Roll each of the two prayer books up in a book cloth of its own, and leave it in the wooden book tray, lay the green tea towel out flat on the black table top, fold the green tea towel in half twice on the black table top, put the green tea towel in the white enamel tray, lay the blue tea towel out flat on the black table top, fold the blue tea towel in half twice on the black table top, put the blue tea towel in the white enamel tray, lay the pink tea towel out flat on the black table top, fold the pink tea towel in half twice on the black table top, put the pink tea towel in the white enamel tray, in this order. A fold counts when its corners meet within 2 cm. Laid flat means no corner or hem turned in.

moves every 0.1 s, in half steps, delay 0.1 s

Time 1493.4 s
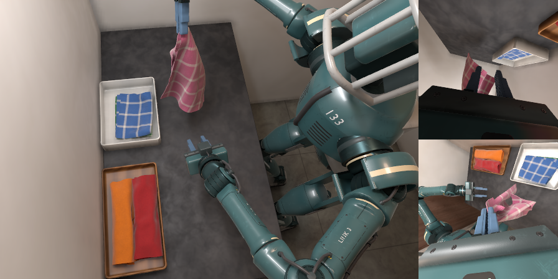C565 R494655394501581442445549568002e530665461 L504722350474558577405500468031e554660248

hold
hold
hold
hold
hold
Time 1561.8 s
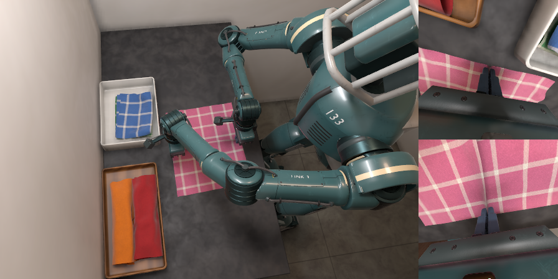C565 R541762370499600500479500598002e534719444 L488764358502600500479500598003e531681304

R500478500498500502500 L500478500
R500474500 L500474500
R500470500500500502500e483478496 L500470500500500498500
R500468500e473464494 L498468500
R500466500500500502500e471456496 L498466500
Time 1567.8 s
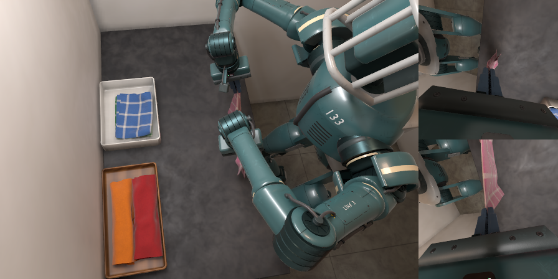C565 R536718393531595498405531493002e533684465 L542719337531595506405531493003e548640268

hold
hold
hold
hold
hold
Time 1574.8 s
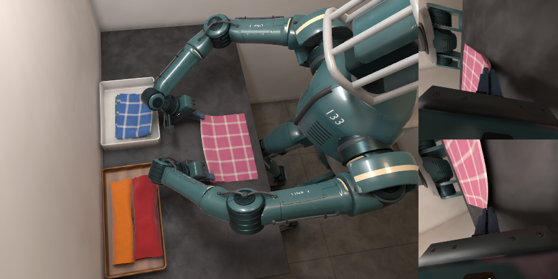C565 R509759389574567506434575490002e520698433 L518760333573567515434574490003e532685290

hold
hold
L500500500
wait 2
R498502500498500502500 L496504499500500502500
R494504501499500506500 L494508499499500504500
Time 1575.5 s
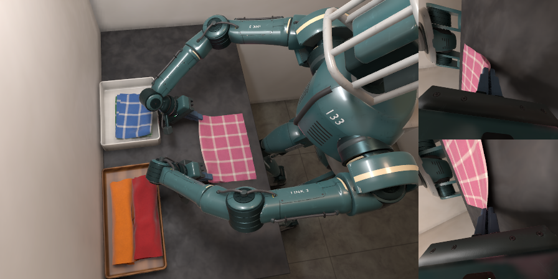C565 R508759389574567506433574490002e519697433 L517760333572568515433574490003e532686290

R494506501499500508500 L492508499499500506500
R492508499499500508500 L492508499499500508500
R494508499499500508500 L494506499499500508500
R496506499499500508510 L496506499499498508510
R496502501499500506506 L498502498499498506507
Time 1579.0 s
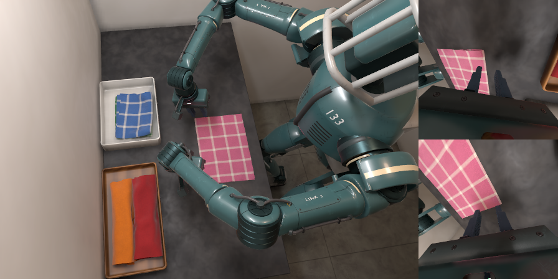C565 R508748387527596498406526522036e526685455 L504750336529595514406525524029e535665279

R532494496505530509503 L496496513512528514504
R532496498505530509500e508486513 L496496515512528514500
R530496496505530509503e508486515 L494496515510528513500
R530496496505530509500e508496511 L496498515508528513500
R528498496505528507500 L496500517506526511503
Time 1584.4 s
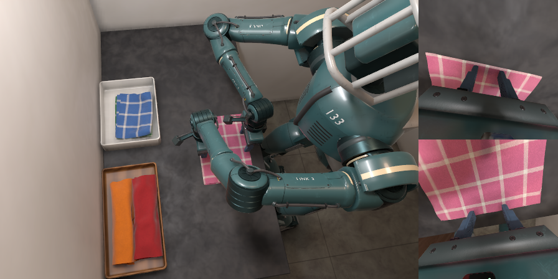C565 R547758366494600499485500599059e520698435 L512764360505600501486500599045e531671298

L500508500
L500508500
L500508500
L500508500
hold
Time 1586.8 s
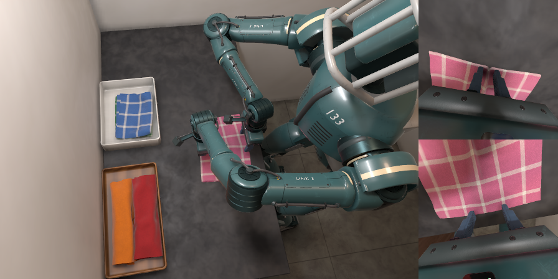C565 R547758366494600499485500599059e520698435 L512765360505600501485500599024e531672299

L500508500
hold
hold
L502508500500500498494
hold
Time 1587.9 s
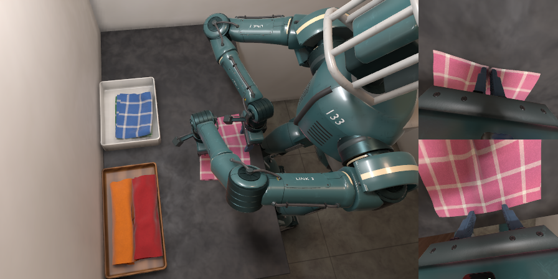C565 R547758366494600499485500599059e520698435 L511765360505600501485500599010e531672299

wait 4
L500508500500500500495
L500508500500500500495
hold
hold
L502508500
hold
L502508498500500498490
hold
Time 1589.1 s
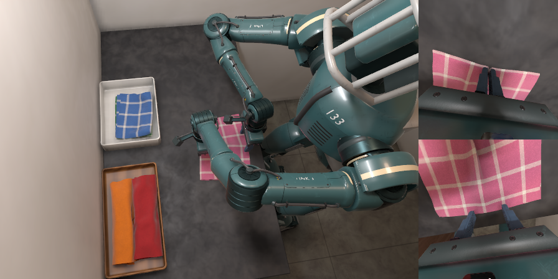C565 R547758366494600499485500599059e520698435 L511765360505600501485500599004e531672299

hold
L502502500
L502498500
L502492500
L502486500
L500482500
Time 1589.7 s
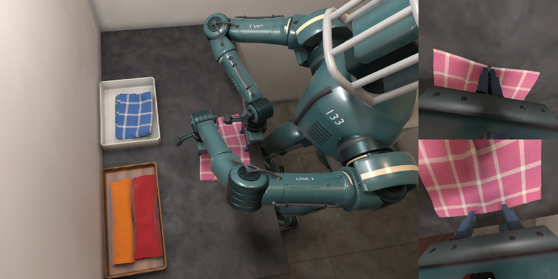C565 R547758366494600499485500599059e520698435 L512764360506600501485500599004e531671298

L500480500
L502480500
L502480500
L500480500
L500482500
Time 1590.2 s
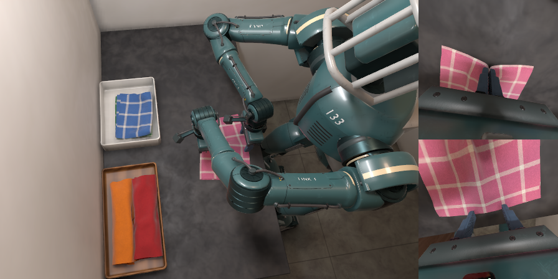C565 R547758366494600499485500599059e520698435 L512758360505600501485500599004e531668297

L502484500
L502486500
L500488500
L500490500
hold
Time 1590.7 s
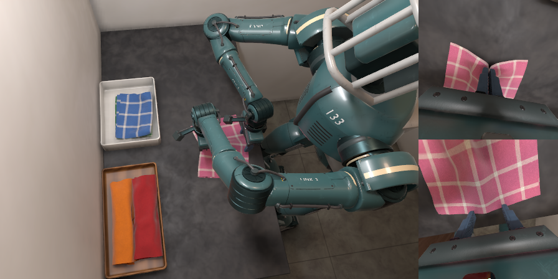C565 R547758366494600499485500599059e520698435 L512754360506600501485500599004e532665296

hold
hold
R498504498
R498506498
R498506498
R498508498
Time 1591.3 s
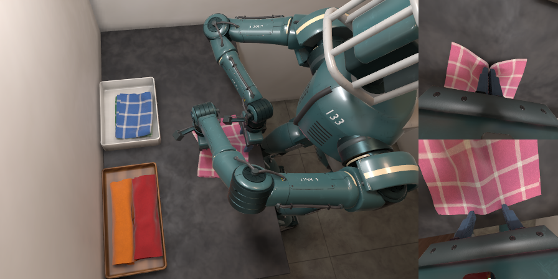C565 R546759366494600499485500599059e520698435 L512755360506600501485500599004e532665296

R498508498
R498508498
R498510498
R498510498
R498508498500500502500
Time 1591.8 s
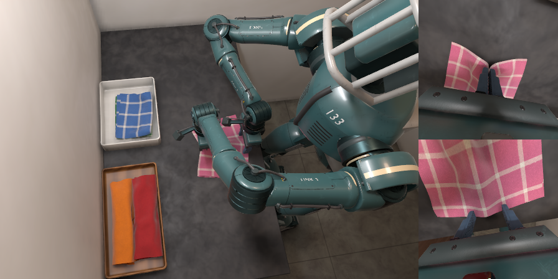C565 R546761366494600499485500599059e521700435 L512755360506600501485500599004e532665296

R498506498
R498506500
R500506500
hold
hold
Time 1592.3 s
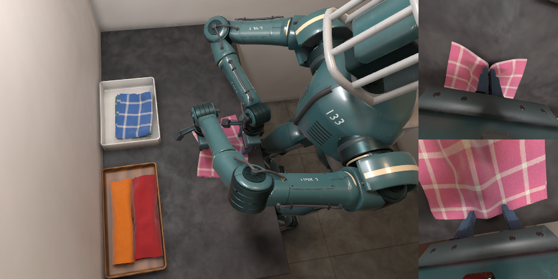C565 R545763365493600499485500599059e521700435 L512755360506600501485500599004e532665296

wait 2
R500504500
R498506500
R498506500
R500506500
R500508500
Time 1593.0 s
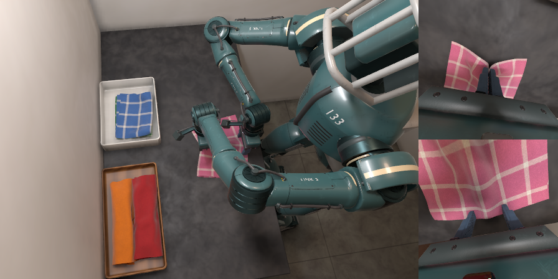C565 R545764365493600499485500599059e521701435 L512754360506600501485500599004e532665296

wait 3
R500508500500500500496
R500506500
hold
hold
R500506500500500500494
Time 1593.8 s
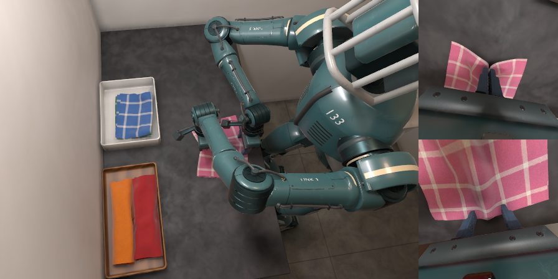C565 R545764365494600499485500599055e521701435 L512755360506600501485500599004e532665296

hold
hold
hold
R500504502500500500494
hold
R500506500
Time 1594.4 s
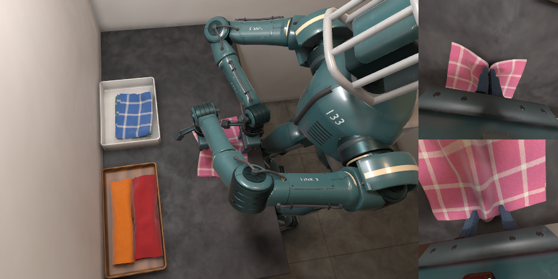C565 R545764365494600499485500599044e521701435 L512755360506600501485500599004e532665296

hold
R500506500500500500493
hold
hold
hold
R500506502500500500494
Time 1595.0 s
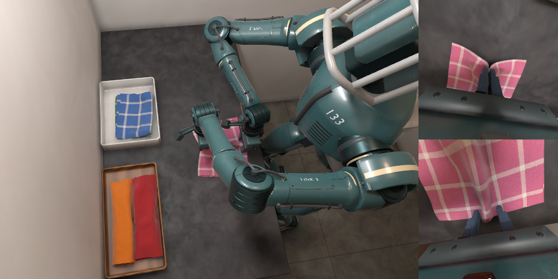C565 R545764365494600499485500599037e521701435 L512755360506600501485500599004e532665296

hold
hold
hold
R500506500502500500495
hold
R500506500500500500500
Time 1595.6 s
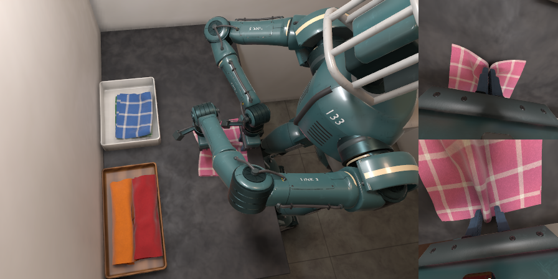C565 R545764365494600499485500599026e521701434 L512755360506600501485500599004e532665296

hold
R500506502500500500497
hold
hold
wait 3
R500506502500500500496
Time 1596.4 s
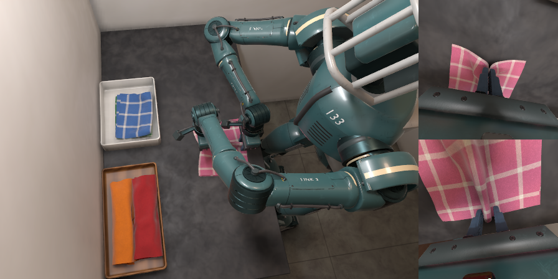C565 R545764365494600499485500599024e521701435 L512755360506600501485500599004e532665296

hold
hold
R500506500
R500506500500500500495
hold
hold
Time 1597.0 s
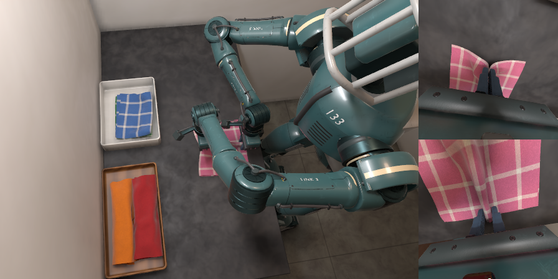C565 R545764365494600499485500599016e521701435 L512755360506600501485500599004e532665296

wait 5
L500498500
L498494500
L498492500
L498490500
L500490500
L500490500
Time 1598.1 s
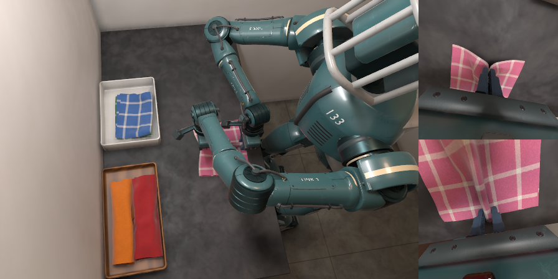C565 R545764365494600499485500599016e521701435 L512753360506600501485500599004e532664296

L498492500
L498494500
hold
hold
hold
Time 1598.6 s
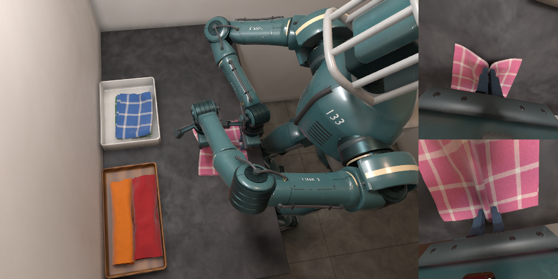C565 R545764365494600499485500599016e521701435 L512751360506600501485500599004e532663296

R500506502500500500508
hold
hold
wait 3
R500506500502500500509
hold
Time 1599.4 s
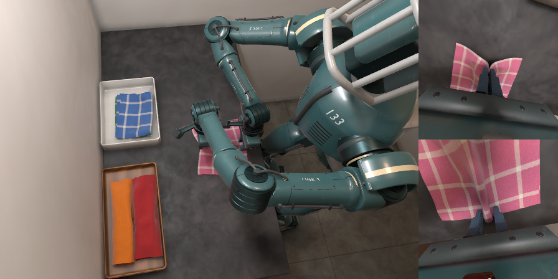C565 R545764365494600499485500599029e521701435 L512751360506600501485500599004e532663296

hold
R500504502
R500504502500500500509
R500506502
hold
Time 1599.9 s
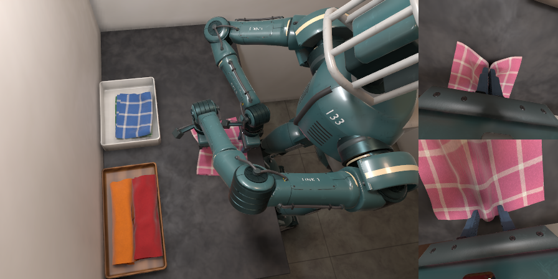C565 R545764365494600499485500599041e521701435 L512751360506600501485500599004e532663296

hold
R502506502500500500509
hold
hold
hold
R500506502502500500506
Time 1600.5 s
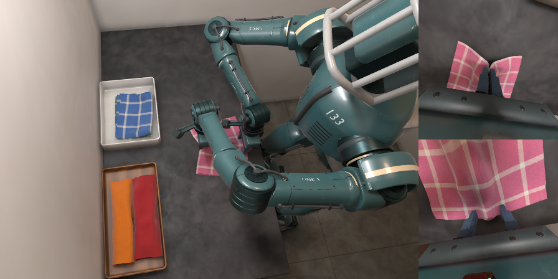C565 R545764365493600499485500599050e521701435 L512751360506600501485500599004e532663296

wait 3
R500504500
hold
hold
R502500500
R500496502500500500504
R500492502
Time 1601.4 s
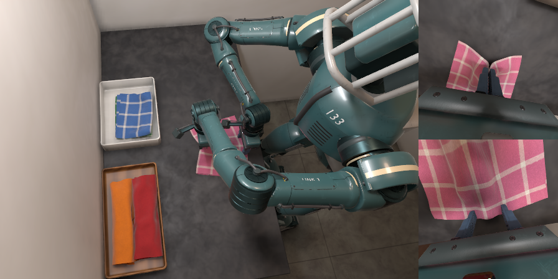C565 R545764365493600499485500599056e521701435 L512751360506600501485500599004e532663296

R498490502500500500507
R496494501
R496498501 L500500500
hold
hold
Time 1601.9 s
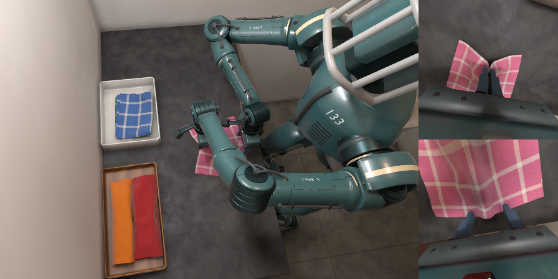C565 R544762366493600499485500599064e521700435 L512751360506600501485500599004e532663296

R500500500500500500497
R500500500500500500493
hold
R500500498
hold
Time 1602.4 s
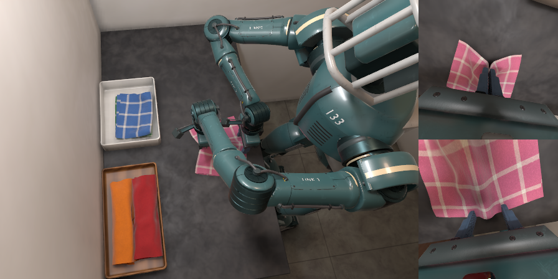C565 R544762365493600499485500599057e521700435 L512751360506600501485500599004e532663296

hold
hold
R502502500500500498497
R502504500500500498497
R500504500
hold
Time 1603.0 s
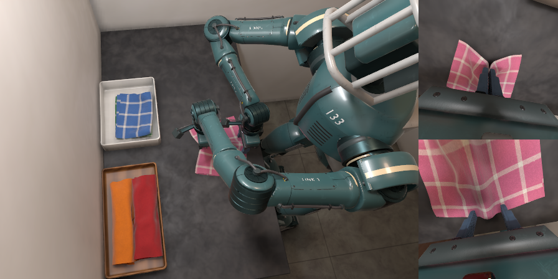C565 R544762365494600499485500599054e521700435 L512751360506600501485500599004e532663296

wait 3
R500502500
R500504500
R500506500
R500508500
R500506500
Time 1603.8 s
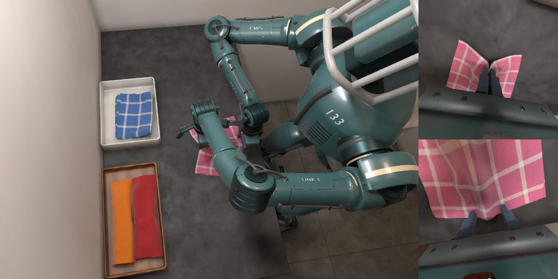C565 R544764365494600499485500599054e521701435 L512751360506600501485500599004e532663296

R500506500
hold
R500506500
hold
hold
R500506500500500500496
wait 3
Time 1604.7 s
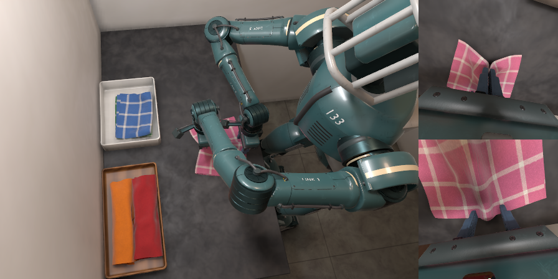C565 R544764365494600499485500599050e521701435 L512751360506600501485500599004e532663296

R500506502500500500494
hold
hold
hold
R500506500500500500495
hold
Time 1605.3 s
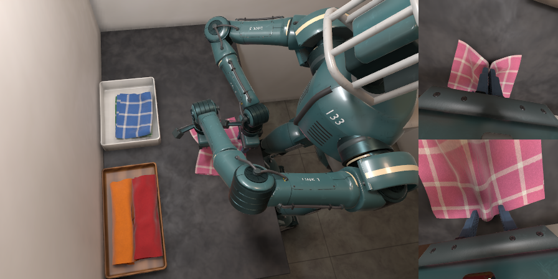C565 R544764365494600499485500599041e521701435 L512751360506600501485500599004e532663296

hold
hold
R500506502500500500495
hold
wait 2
R500506500500500500494
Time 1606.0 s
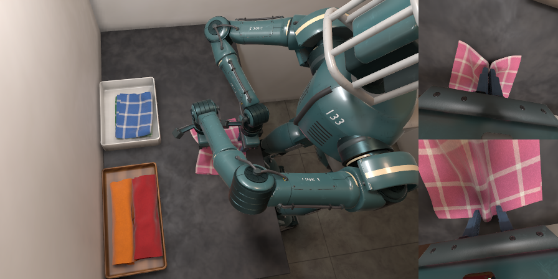C565 R544764365494600499485500599035e521701435 L512751360506600501485500599004e532663296

hold
hold
hold
R498506502500500500495
hold
hold
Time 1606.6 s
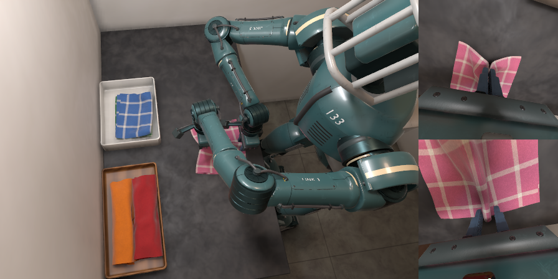C565 R544764365494600499485501599024e521701436 L512751360506600501485500599004e532663296

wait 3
L500498500
hold
L500496500
L500496500
L500494500
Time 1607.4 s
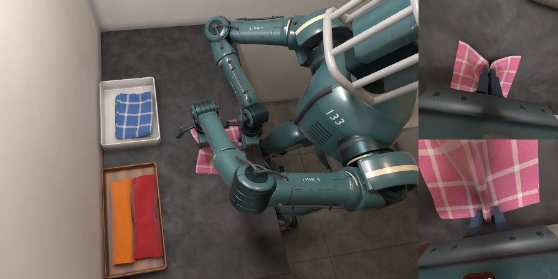C565 R544764365494600499485501599024e521701436 L512750360506600501485500599004e532663296

L502494500
L502492500
L500492500
L500492500
L500494500
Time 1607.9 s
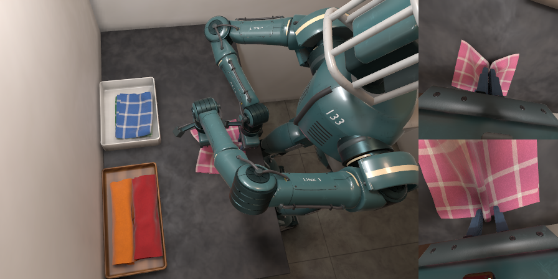C565 R544764365494600499485501599024e521701436 L513748360506600501485500599004e532662295

R500506500 L500494500
L500492500
L500492500
L500494502
L500494502
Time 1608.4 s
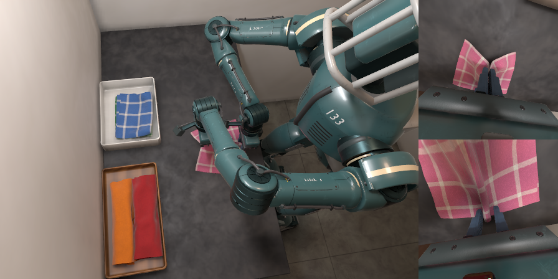C565 R544764365494600499485500599024e521701435 L513747360506600501485500599004e533661295

L500496500
hold
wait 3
R500506502500500500496
hold
hold
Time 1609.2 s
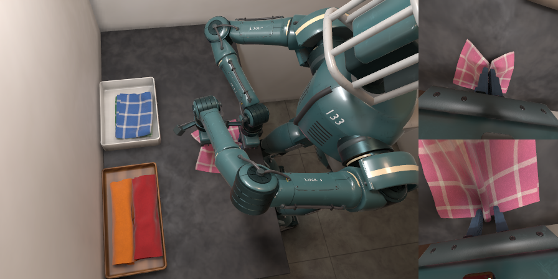C565 R544764365494600498485501599021e521701436 L513746360506600501485500599004e533660295

L500498500
R500506500500500500497
R500506500500500500497
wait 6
R500506502502500500495
hold
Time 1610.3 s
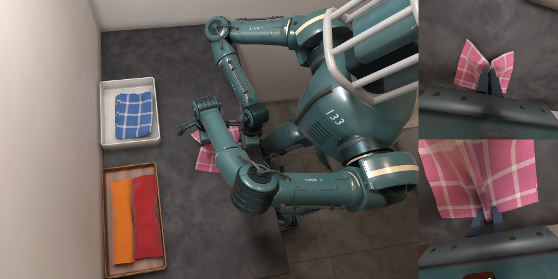C565 R544764365494600499485500599018e521701435 L513746360506600501485500599004e533660295

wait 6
R500506500500500500495
hold
hold
hold
hold
R502504500
hold
hold
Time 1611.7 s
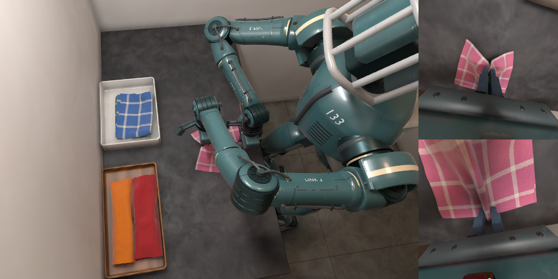C565 R544764365493600499485500599014e521701435 L513746360506600501485500599004e533660295

hold
R500504502500500498492
R500502502
hold
hold
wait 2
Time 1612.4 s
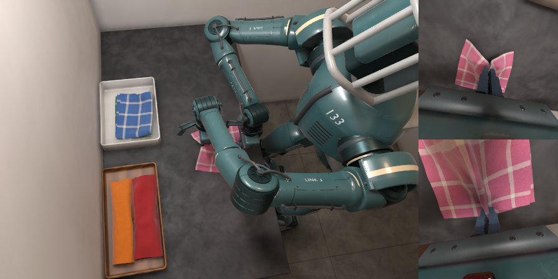C565 R544764365494600499485500599005e521701435 L513746360506600501485500599004e533660295

hold
R502504500500500500490
hold
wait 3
R502496502 L498498500
R502486502 L496498501
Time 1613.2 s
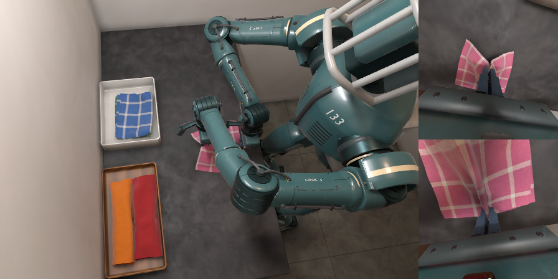C565 R544763365494600499485500599005e521701435 L513746360506600501485500599004e533660295

R502476500 L496496501
R502470500 L496496499
R502466500502500500500 L494494499500500502500
R502464502 L494494499
R502466500 L496492501
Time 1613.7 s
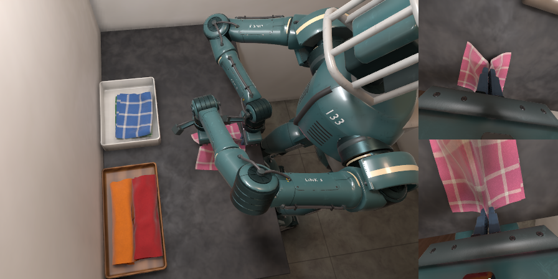C565 R545755365494600499485500599005e520697435 L512745360505600501485500599004e533660295

R502468500 L498492500
R500468500 L498490498
R500470500 L496488499
R498468500 L496484499
R498468500 L498482498500498500500
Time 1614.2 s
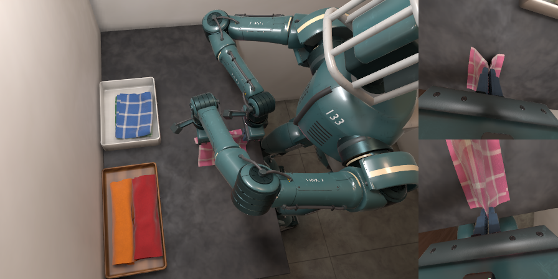C565 R545745365494600499485500599005e518693434 L511741360505600501485500599004e533658294

R498468502500498500500 L498482498
R498466502e494474503 L498482498500498500500
R498468502500496500500 L498482498500496500500
R498470500500496500500 L498484498500496500500
R498474502500496500500 L498484498500496500500
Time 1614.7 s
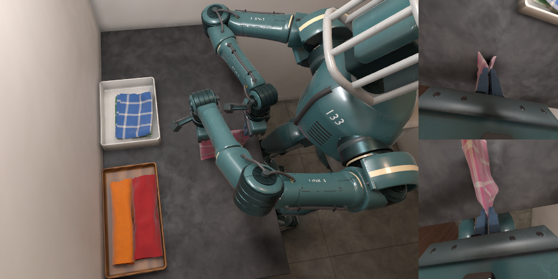C565 R545737366494600499482500598005e517687435 L510736359505600501482500598004e534656293

R499476504500496500500 L497484496500496500500
R499482504500494500500 L497488496500494500500
R498486502 L498490498
R498492502500498500500 L498494498500498500500
hold
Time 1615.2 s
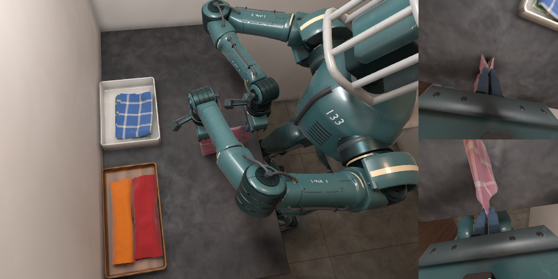C565 R544733367494600499479500598005e517684436 L510734359505600501479500598004e534654292

hold
hold
hold
hold
hold
